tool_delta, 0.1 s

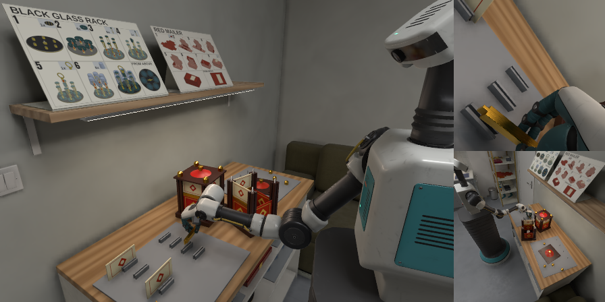R -136 654 886, 8 97 21, -92 0 39, 10, tips 15 34 124, 24 58 126, 6 59 125, -10 42 56, -22 41 51. Base. Camera 724, 0 33 94, 100 0 0

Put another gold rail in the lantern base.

R480463464497500484490t502517495i498490497m499494497r500500500l500500500 B500500500
